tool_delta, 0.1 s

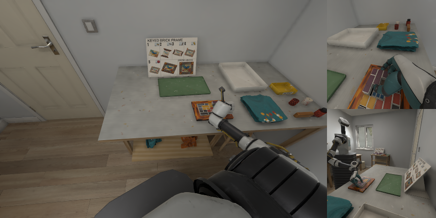R 398 623 560, -5 75 66, 100 1 7, 30, tips 15 15 125, 15 75 125, 7 45 63, -10 43 56, -22 42 51. Base. Camera 663, 1 77 64, 100 -1 0

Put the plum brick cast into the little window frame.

R497499502500498500485t503528494i503473493m500500500r500500500l501499501 B500500500
